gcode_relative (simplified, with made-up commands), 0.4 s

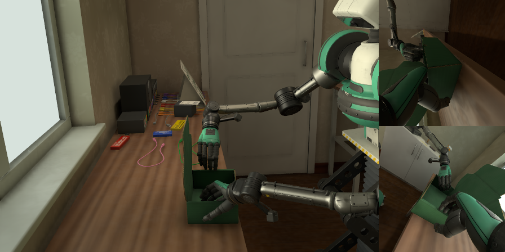R 508 -145 840, 4 25 -97, 10 96 25, 35, tips 15 22 124, 21 72 125, 4 72 124, -13 73 122, -28 75 109. L 543 99 795, 73 -13 -67, 17 99 -1, 35, tips 15 -22 124, 21 -72 126, 4 -72 125, -13 -72 121, -27 -75 110. Base. Camera 572 1081 1371, 1 -96 -30, -100 0 -5

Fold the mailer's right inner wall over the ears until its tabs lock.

T1 G91 G1 X0.0 Y4.6 Z25.7 A-2.8 B-2.3 C0.5 S36.4
T1 M100 (middle) -0.1 0.9 1.1
T2 G91 G1 X0.7 Y0.8 Z0.9 A0.0 B0.0 C0.0 S35.6
